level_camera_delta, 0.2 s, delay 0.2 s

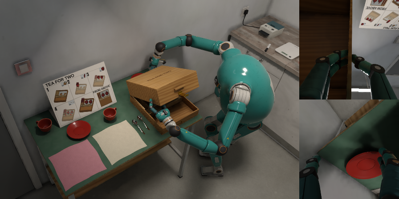R 78 1400 1723, -25 97 -2, 4 -1 -100, 126, tips 0 -77 145, 12 76 146, -12 76 146. L 81 1232 1244, -57 -30 77, -80 -1 -59, 1, tips 0 10 145, 12 -8 147, -12 -8 146. Base. Camera 1446, 4 70 71, 100 -5 0

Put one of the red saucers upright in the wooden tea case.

R442507456500499501500t500490494i500510494m500510494 L500499502500501500499t500474485i500521489m500517493 B500500500
